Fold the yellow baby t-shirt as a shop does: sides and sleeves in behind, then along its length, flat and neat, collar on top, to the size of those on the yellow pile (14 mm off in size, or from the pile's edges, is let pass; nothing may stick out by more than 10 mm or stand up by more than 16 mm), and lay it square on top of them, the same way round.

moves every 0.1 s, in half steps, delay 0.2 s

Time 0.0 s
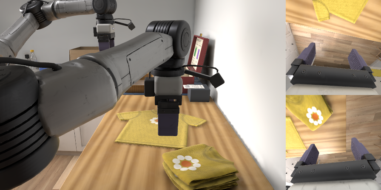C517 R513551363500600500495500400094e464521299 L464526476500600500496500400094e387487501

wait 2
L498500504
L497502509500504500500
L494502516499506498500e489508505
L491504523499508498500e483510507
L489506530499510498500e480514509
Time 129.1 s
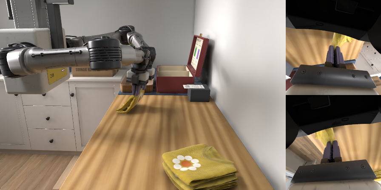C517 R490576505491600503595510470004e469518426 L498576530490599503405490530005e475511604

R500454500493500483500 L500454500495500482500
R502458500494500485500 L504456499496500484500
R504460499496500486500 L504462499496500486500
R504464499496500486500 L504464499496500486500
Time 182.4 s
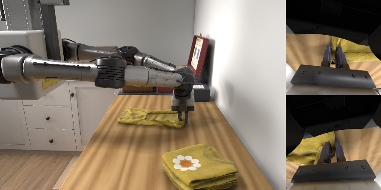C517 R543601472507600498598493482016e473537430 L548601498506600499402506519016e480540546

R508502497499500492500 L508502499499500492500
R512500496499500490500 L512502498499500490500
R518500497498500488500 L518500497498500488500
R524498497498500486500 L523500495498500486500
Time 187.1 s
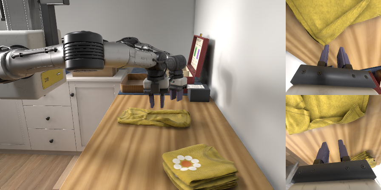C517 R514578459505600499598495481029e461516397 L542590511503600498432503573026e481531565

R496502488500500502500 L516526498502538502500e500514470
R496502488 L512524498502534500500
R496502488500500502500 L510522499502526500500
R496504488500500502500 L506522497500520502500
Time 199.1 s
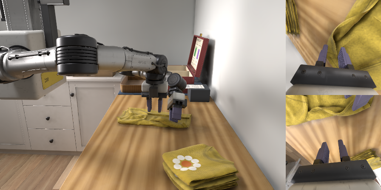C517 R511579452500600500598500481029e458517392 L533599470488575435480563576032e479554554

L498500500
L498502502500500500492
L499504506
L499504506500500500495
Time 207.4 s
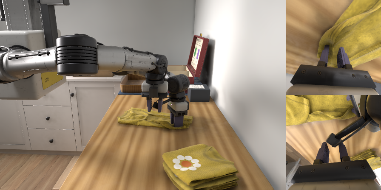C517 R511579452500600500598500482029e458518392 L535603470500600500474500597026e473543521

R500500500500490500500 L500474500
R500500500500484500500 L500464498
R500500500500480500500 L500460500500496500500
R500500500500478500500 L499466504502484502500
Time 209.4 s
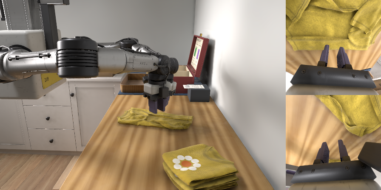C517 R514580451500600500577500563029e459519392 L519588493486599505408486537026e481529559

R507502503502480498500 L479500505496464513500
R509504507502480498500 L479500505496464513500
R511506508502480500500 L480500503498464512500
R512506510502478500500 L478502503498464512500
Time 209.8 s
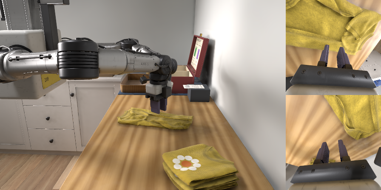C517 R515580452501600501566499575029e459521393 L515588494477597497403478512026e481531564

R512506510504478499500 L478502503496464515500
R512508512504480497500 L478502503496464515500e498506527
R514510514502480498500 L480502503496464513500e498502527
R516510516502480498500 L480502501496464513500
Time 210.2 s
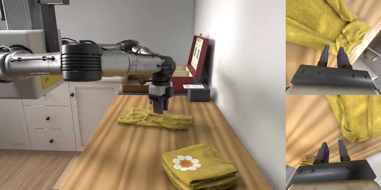C517 R517581454501600503554497584029e460523395 L511588495470595488406468487026e481533569

R517508518502480500500 L480502503496464513500
R517510518502480500500 L478504501496464513500
R517510518502478498500 L478504501496464513500
R517512520504478497500 L478504499496464513500
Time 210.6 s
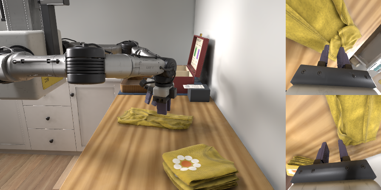C517 R521583457501600505541495591029e463525399 L506589495466591477416460464026e480535576

R519512519504480497500 L478504499498464512500
R519512521502480500500 L480504501498466512500e492504529
R519512519502482500500 L482506501496466513500e492502529
R515512518502484498500 L484506500496470511500
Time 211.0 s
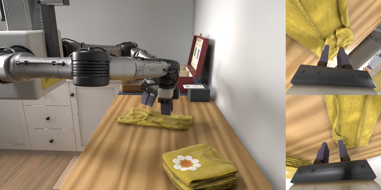C517 R525585461502600507526493596029e465528403 L502589495465588466432452445026e478537582

R512510514502486498500 L486506498497478508500
R507504509 L490502497499486504500
R507502505500496500500 L496502499498490502500
R504502501500498500500 L498500500
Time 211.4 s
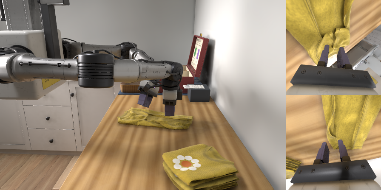C517 R528588465501600509515491598029e467530407 L498591495467584458447446434026e477537586

R500502502
hold
hold
R502500500500498500500 L500502500
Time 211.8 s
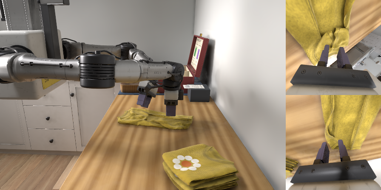C517 R528588465501600509514491599029e467530408 L498591495468584456450445433026e477538587

R502502500500494500500 L498502500500502502500
R504506501498490500500 L496506499498502502500
R508508501496488499500e506494515 L493506497496504503500
R510512503494484499500e507496519 L491510495495504505500
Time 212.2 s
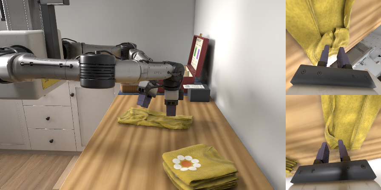C517 R528588465501600508511491599029e467530408 L498591495467584456450445433026e477538587

R512512502494478499497 L489510496493506505500
R512516500494476501500 L487512496493506505500
R510516501494474501500 L487512496493506507500
R506518501494474499500 L491512493493506507500
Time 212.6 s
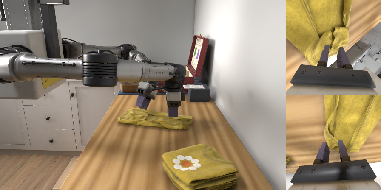C517 R531591465501600505498496600027e469531412 L496593494463581454449441438026e477542587

R506516499494476499500 L493514493493506505500
R504518499496480499500 L493512493496504503500
R502520500498486500500 L493514495
R500522500500488500500 L493514495
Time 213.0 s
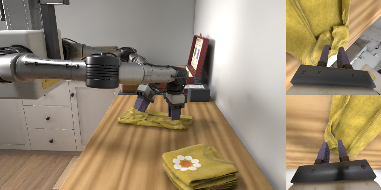C517 R532594465500600500480500598026e470533415 L494596493457577452449436443026e476546586

R500520500500488500500 L495512493
R500520500500492500500 L495508493
R502518500 L495508493
R500516500 L493508493
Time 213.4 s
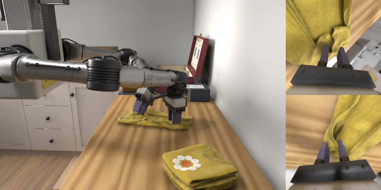C517 R532599466500600500471500596026e470536416 L492598491457577452449436443026e476547585

R500512500 L493506495
R500510500 L495502497
L498502498
hold
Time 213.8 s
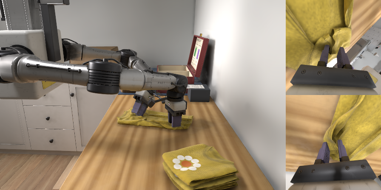C517 R532602465500600500471500596026e470537416 L491599490457577452449436443026e476548584

R500500500
hold
hold
L500502498509500493500
L498504498516500486500
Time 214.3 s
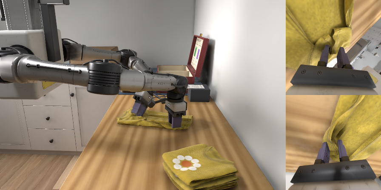C517 R533602466500600500471500596026e470537416 L491600490457577452449436443026e476548584

L498504498521500481500e512454482
R500502500 L498504498521500481500
L500502498520500483500
L500502500514500488500
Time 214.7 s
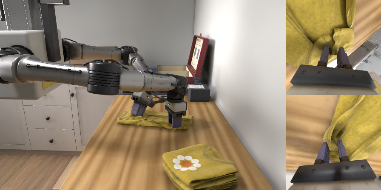C517 R533602466500600500471500596026e470538416 L491600490467587463442451435026e478540581

L500502500509500493500
hold
hold
R500500500500500500494 L500500500500500500494
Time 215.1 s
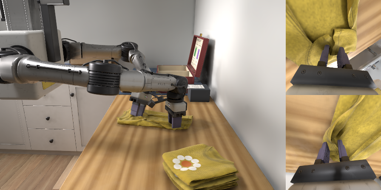C517 R533602466500600500471500596026e470538416 L491601489473591470439459432026e479537579

hold
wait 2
L500500500500500500490
hold
L500500500500500500510
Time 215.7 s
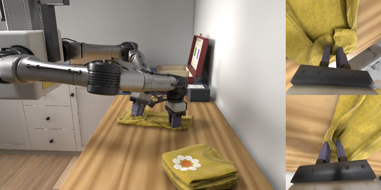C517 R533602466500600500471500596020e470538416 L491601490473591470439459432015e479537579

hold
hold
R500500500500500500503
R500500500500500500497 L500500500500500500493
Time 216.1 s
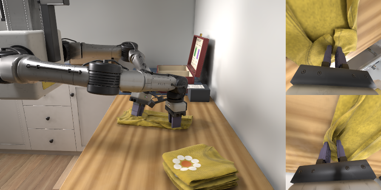C517 R533602466500600500471500596020e470538416 L491601490473591470439459432022e479537578

R498500502 L500502502
R499500504500500500490
R499500504 L503502504500500500490
R499500504 L505502503
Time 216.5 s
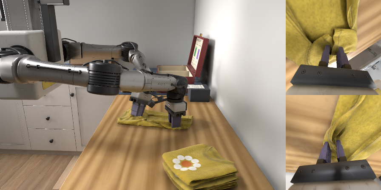C517 R532602466500600500471500596010e470538417 L491601490473591470439459432022e479537579

R499500504e500494502 L505502503
R499500506500498500497e501492504 L503502504
R499500506 L503502504500500500492
R499500506500500500495 L503502504500500500494
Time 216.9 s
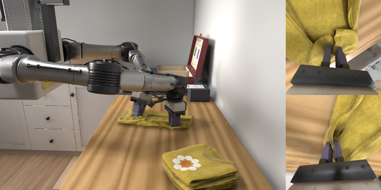C517 R532602467500600500471500596005e470537417 L492601490473591470439459432012e479537579

R497502505 L503504504
L503502504500500500495
R499500504 L503502504
hold
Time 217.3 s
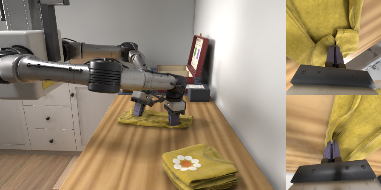C517 R532602468500600500471500596003e470537418 L492602491473591470439459432002e479537580

L502502502
hold
hold
hold
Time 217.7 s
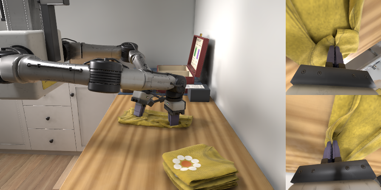C517 R532602468500600500471500596003e470537418 L493602491473591470439459432002e479538580

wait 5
L500498500
R500500500500502500500 L500496500
R500496500500504500500 L500490500500502498500
R502494500500506500500 L500486498502502498500
R502492500500508498500 L500480498502502498500
R504492499498510498500 L500476498502504500500
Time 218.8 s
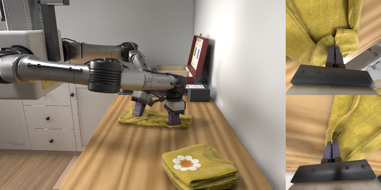C517 R532602468500600500473500596003e470536418 L493600491473592470438460432002e479536580

R504490497498510500500 L502474498502504500500
R506490497498512500500 L502472498502504498500
R508490497498514500500 L501472496502502498500
R508492497498516500500 L501472496502504498500
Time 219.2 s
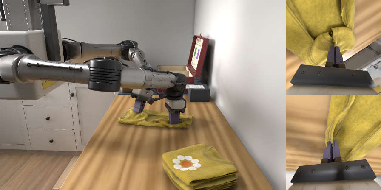C517 R532600468500600499479501598003e471535418 L493595491474592472436462433002e479533579

R508492499498516498500 L501474496502504498500
R508492497498516498500 L501474496502504498500e501478494
R508492497498518500500 L501474496504504499500e501476492
R510492497496520501500 L503474495504506497500e501480492
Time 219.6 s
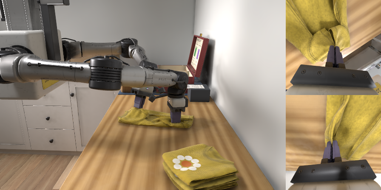C517 R534598467501600497490503599003e471534420 L493590490475593474434464434002e479529578

R510494499496520501500 L502474498502506498500e501482492
R510492499496520499500 L502472500500506498500e500484498
R512494498496522501500 L504476499500506500500e500490498
R512494500496522501500 L504478499500506500500e500492498
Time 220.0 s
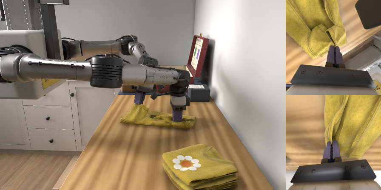C517 R536597467500600495504505600003e471534422 L493584489475594476431466436002e480525577

R508498501496518501500 L504482499e500492498
R506498499496514501500 L502486502500504500500e500492498
R504498499498510500500 L502492502
R502500502500506500500 L500496502
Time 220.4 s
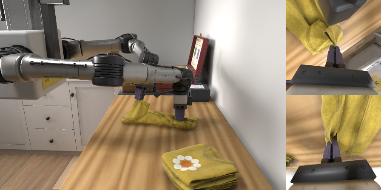C517 R538596467499600492518508598003e472534426 L494580490474594477429466438002e480524576

L500498500
R500500500500502500500
hold
hold
